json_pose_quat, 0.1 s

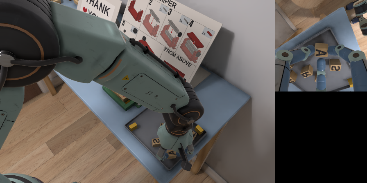R 407 -185 41, 0 0 -100, -48 88 0, 24, tips 0 -22 147, 18 12 146, -14 8 145. Base. Camera 158 -330 687, 40 47 -79, 74 -67 -3
{"arm": {"position": [0.407, -0.185, 0.041], "rotation": [0.001, 0.246, -0.969, 0.000], "gripper": 0.024, "thumb": [0.000, -0.022, 0.147], "index": [0.018, 0.012, 0.146], "middle": [-0.014, 0.008, 0.145]}, "base": [0.000, 0.000, 0.000]}

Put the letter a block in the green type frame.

{"arm": {"position": [0.411, -0.170, 0.066], "rotation": [0.003, 0.157, -0.988, -0.006], "gripper": 0.008, "thumb": [0.000, -0.017, 0.144], "index": [0.014, 0.008, 0.144], "middle": [-0.013, 0.008, 0.145]}}
